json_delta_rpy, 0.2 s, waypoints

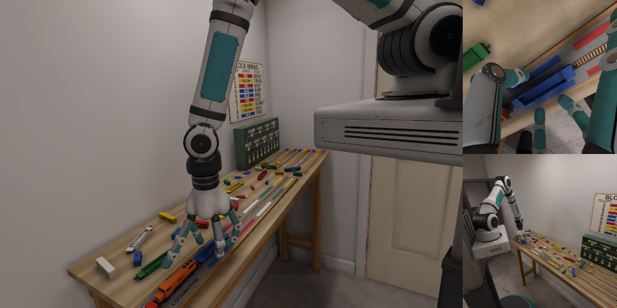R 326 381 35, 2 0 -100, -93 -36 -2, 58, tips 0 -37 146, 113 -36 129, 22 30 147, -22 30 146, -110 -36 131. Base. Camera -109 619 370, 78 -57 -24, -60 -79 -9

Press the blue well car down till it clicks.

{"arm": {"position": {"x": -4.3, "y": 21.2, "z": 18.6}, "rotation": {"roll": 1.7, "pitch": 1.7, "yaw": -5.1}, "thumb": {"thumb_x": 0.0, "thumb_y": 0.5, "thumb_z": -0.1}, "index": {"index_x": 0.1, "index_y": 0.1, "index_z": -0.1}, "middle": {"middle_x": -0.2, "middle_y": -0.1, "middle_z": 0.1}, "ring": {"ring_x": 0.5, "ring_y": 0.2, "ring_z": 0.0}, "little": {"little_x": -3.5, "little_y": -0.8, "little_z": -3.5}}, "base": {"forward": -0.1, "left": -0.3, "turn_left": 0.0}}
